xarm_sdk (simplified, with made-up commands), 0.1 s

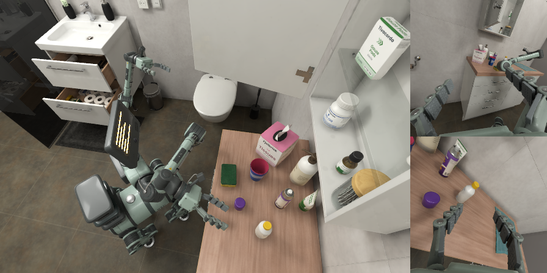R 243 -538 1113, 43 -79 -42, -58 -61 54, 74. L 453 253 1143, 34 -94 -7, -83 -34 44, 116. Camera 109 -668 1860, 31 48 -82, 81 -59 -4
right.set_servo_cartesian([242.8, -538.4, 1112.9, 128.3, -46.7, -1.2])
right.set_gripper_position(546)
left.set_servo_cartesian([453.4, 252.5, 1142.6, 99.1, -63.8, 11.8])
left.set_gripper_position(850)

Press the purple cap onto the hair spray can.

right.set_servo_cartesian([257.4, -529.6, 1081.9, 139.9, -51.9, -7.6])
left.set_servo_cartesian([453.3, 252.5, 1142.6, 99.1, -63.8, 11.8])
